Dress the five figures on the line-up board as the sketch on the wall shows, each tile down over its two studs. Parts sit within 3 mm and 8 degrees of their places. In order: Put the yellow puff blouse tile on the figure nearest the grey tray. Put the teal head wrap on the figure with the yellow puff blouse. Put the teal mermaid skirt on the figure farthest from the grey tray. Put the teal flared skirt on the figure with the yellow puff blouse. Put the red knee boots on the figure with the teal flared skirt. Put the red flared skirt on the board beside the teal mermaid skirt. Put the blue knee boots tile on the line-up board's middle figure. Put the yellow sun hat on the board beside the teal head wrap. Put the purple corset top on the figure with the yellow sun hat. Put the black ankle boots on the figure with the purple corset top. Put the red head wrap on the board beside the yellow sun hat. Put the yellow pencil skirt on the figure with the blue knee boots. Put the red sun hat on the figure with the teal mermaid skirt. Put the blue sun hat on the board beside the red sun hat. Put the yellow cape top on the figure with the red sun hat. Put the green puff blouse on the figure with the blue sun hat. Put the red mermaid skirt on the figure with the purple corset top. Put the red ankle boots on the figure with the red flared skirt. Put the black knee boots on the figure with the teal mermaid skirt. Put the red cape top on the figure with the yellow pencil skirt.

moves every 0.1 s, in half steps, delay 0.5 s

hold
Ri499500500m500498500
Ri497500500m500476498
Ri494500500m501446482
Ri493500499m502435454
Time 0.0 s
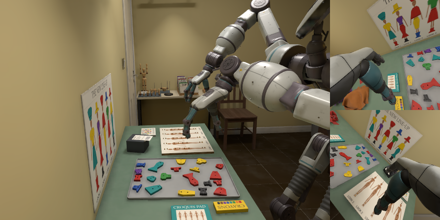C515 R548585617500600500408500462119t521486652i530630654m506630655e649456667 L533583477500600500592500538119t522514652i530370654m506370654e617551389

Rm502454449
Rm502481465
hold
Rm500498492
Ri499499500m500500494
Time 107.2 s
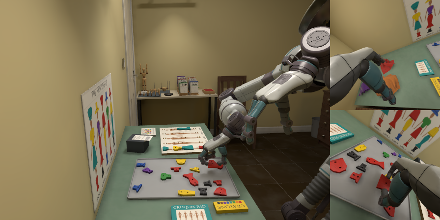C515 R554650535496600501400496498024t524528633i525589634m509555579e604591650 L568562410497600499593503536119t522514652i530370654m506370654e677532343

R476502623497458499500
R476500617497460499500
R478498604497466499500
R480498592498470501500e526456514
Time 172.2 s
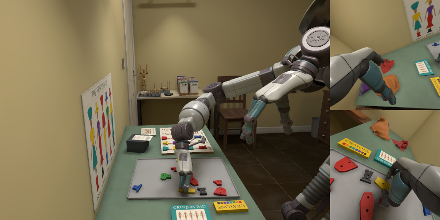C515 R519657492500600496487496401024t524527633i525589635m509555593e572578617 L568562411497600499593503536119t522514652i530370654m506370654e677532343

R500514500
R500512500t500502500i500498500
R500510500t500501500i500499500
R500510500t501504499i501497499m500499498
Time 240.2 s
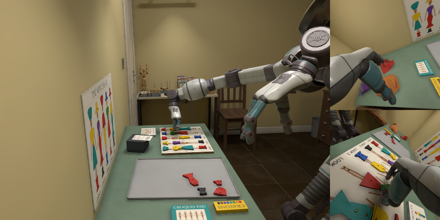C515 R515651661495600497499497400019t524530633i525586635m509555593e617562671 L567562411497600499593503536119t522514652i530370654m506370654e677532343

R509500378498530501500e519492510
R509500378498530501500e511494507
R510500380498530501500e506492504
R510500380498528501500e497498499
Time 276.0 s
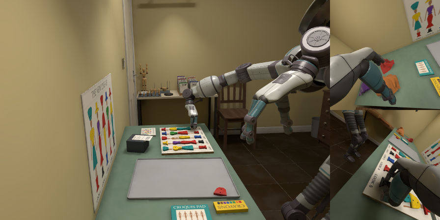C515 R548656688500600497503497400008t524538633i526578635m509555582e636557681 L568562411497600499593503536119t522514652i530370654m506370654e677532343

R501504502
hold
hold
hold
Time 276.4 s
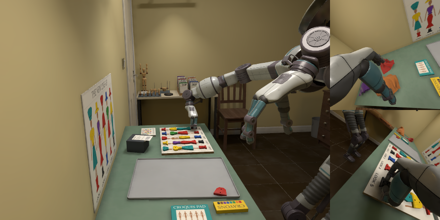C515 R548658687500600497502497400008t524538633i526579635m509555582e636558680 L568562411497600499593503536119t522514652i530370654m506370654e677532343

Rt500501500i500498500
Rt501500500i500499500
Rt500499500i500501500
Rt500499500
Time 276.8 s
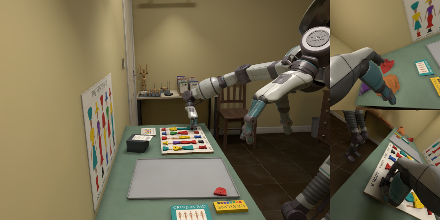C515 R548659688500600497502497400008t524539633i526579635m509555582e636558680 L568562411497600499593503536119t522514652i530370654m506370654e677532343

Rt500498500i500501500
Ri500501500
Rt500496500i500504500
hold
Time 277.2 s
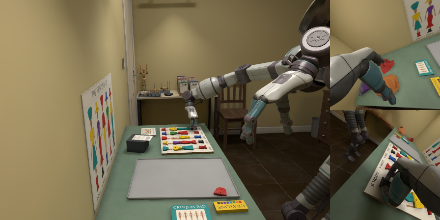C515 R548659688500600497502497400008t524538633i526579635m509555582e636558680 L568562411497600499593503536119t522514652i530370654m506370654e677532343

Ri499504499
Ri500501500
R499494498m500499503
R500482500t500499500i500499500m500499506
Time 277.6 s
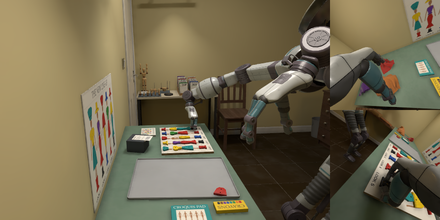C515 R548659688500600497502497400012t524536633i526582635m509555582e636558680 L568562411497600499593503536119t522514652i530370654m506370654e677532343

R500468494498502501500t500495500i499503500m500500507
R501458480497506499500t500492501i499507500m500500506
R501458455499512498500t500490504i499509503m500500504
R503466425500520500500t500493503i499507503m500500503e552462520
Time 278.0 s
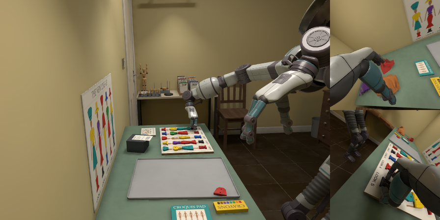C515 R548659688500600497502497400016t524534633i526585635m509555582e636558680 L568562411497600499593503536119t522514652i530370654m506370654e677532343

R504482399500528500500
R506492385498532501500
R506498381498534501500
R506500381498534501500
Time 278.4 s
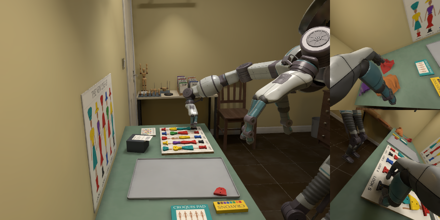C515 R548652684500600497498497400026t524526634i525591636m509554591e640554683 L568562411497600499593503536119t522514652i530370654m506370654e677532343

R504500382498534501500
R506502381496534501500
R506502381499534503500
R506502379499532503500
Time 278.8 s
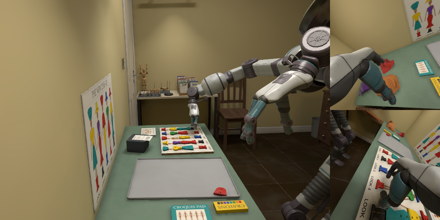C515 R549649665500600497481497402031t524522636i524594638m509555593e649549685 L568562410497600499593503536119t522514652i530370654m506370654e677532343

R504500382499532503500
R505502383498532501500
R505502390498532501500
R505502396498528501500e478502497
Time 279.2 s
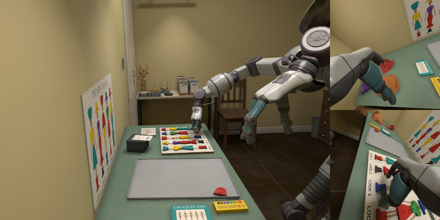C515 R550649642499600497459497409032t524522636i524594638m509555593e656546687 L568562411497600499593503536119t522514652i530370654m506370654e677532343

R504500405501526502500e473506495
R502498404501526502500
R504500399498526501500
R504502405498528501500
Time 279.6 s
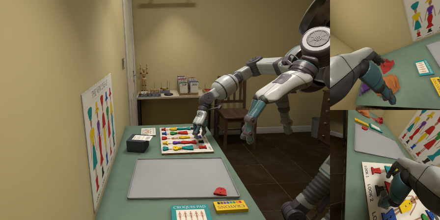C515 R551649619499600498439497420032t524522636i524594638m509555593e657546687 L568562411497600499593503536119t522514652i530370654m506370654e677532343

R503500397500530500500
R504500386501532502500
R502500380501534502500
R502500380501534502500
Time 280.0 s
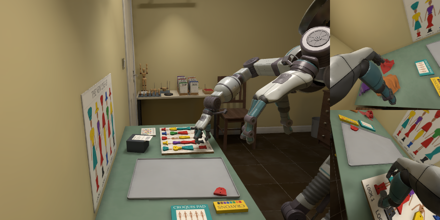C515 R552649600498600498426497433032t524522636i524594638m509555593e652548686 L568562411497600499593503536119t522514652i530370654m506370654e677533343

R502500380501534502500
R504500382501532502500
R504500382501532502500e401588419
R506500381502532499500e396588405
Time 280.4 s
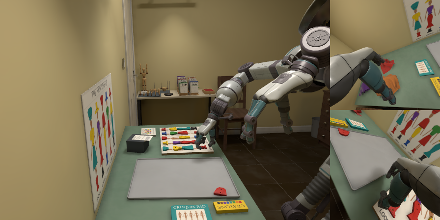C515 R553649578497600498414497449032t524522636i524594638m509555593e642556683 L568561411497600499593503536119t522514652i530370654m506370654e677533343

R504502380502534499500e396590388
R506504379502534499500e402592376
R506502379503534501500e409588365
R506502381503532501500e418582355
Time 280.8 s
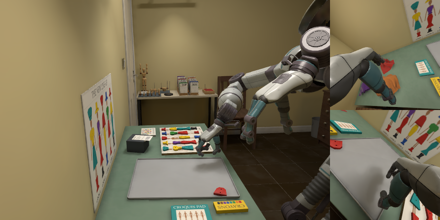C515 R554649555497600498405496470032t524522636i524594638m509555593e625572672 L568562411497600499593503536119t522514652i530370654m506370654e677533343

R504500380503532501500e428576347
R504504380504532499500e439568341
R504506380504532499500e450562337
R506510385502530499500e464554345
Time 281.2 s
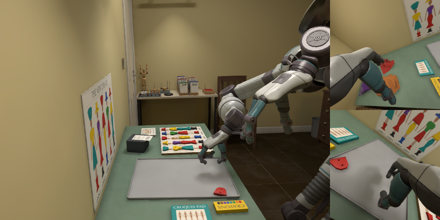C515 R555649528497600499400497497032t524522636i524594638m509555593e601594645 L568562411497600499593503536119t522514652i530370654m506370654e677533343

R505520402502526499500e480546367
R503530427503520501500e494536400
R502534459501512502500e503524444
R502532482e505514479
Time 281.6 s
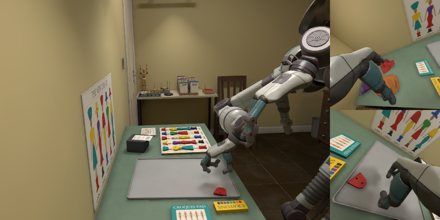C515 R555649508497600500401497516032t524522636i524594638m509555593e591605623 L568561411497600499593503536119t522514652i530370654m506370654e677532343

R499520498500502500500
R500508500
R500504500
R500502500
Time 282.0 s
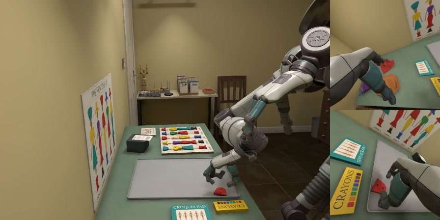C515 R556653490497600501406497533032t524522636i524594638m509555593e587614596 L568562410497600499593503536119t522514652i530370654m506370654e677532343

hold
hold
hold
R500506500500498500500
